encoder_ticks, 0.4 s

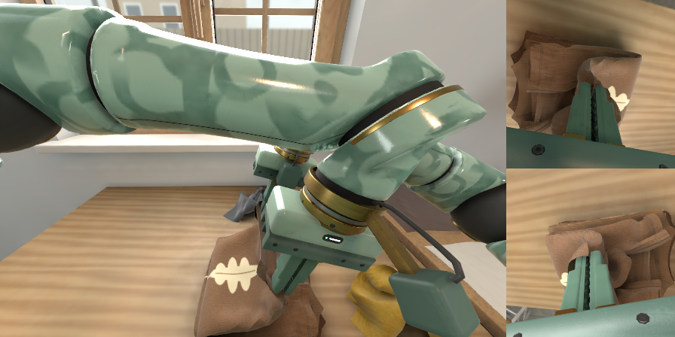R joints 117 22 -66 92 143 -123 -64, 560 -32 937, 0 30 -95, 1 -95 -30, 2. L joints 150 -5 -95 93 -93 122 -130, 411 -40 937, 0 30 -95, 1 95 30, 3. Torso joints 103. Base. Head 0 26. Camera 279 0 1161, 90 0 -44, 0 -100 0
3375,2293,1297,3094,3675,654,1315,2,3756,1992,961,3103,987,3432,569,3,103,0,0,2048,2046,2341

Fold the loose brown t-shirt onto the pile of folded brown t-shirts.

3286,2352,1344,3161,3614,702,1270,0,3739,1911,919,3050,977,3439,561,0,103,0,0,2048,2046,2342
